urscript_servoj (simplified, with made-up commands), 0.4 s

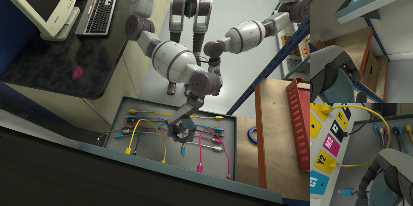R joints 56 7 -52 73 2 -89 161, 858 14 907, 70 29 -65, -5 -89 -45, 0, tips 25 46 135, 28 63 135, 9 56 78. L joints 28 44 -67 115 -4 -85 99, 456 173 703, 0 0 -100, -88 -48 0, 17, tips 24 -32 133, 26 -84 135, 9 -55 93. Torso joints 555. Base. Camera 1015 -30 1539, -45 -14 -88, -15 99 -7
right: servoj([0.9759, 0.1254, -0.9163, 1.2792, 0.0430, -1.5555, 2.8061])
right: rq_move(255)
right: set_thumb([0.025, 0.046, 0.135])
right: set_index([0.028, 0.063, 0.135])
right: set_middle([0.009, 0.056, 0.078])
left: servoj([0.4937, 0.7667, -1.1773, 2.0063, -0.0681, -1.4857, 1.7217])
left: rq_move(219)
left: set_thumb([0.024, -0.032, 0.133])
left: set_index([0.026, -0.084, 0.135])
left: set_middle([0.009, -0.055, 0.093])
set_torso([0.555])
set_base([0.000, 0.000, 0.0000])

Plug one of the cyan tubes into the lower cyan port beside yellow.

right: servoj([1.0439, 0.0427, -0.8810, 1.0868, 0.0379, -1.5398, 2.8500])
right: set_thumb([0.029, 0.074, 0.116])
right: set_index([0.034, 0.039, 0.116])
left: servoj([0.4940, 0.7674, -1.1768, 2.0083, -0.0684, -1.4863, 1.7218])
left: rq_move(218)
left: set_index([0.025, -0.084, 0.135])
left: set_middle([0.009, -0.054, 0.092])
